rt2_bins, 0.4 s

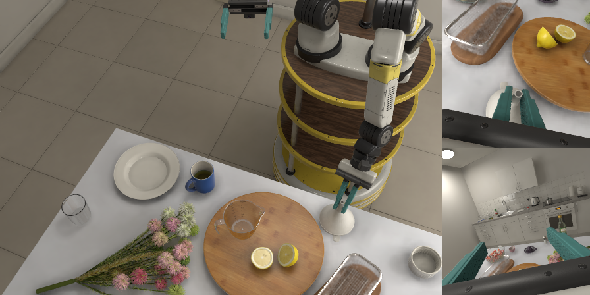R 488 -262 539, 96 27 -7, 27 -96 -6, 110. L 673 126 100, 66 -12 -74, -18 -98 0, 17. Camera 1422 131 1437, -50 -27 -82, -40 92 -6

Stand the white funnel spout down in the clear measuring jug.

0 135 134 118 127 126 138 106 128 126 155 119 129 129 254
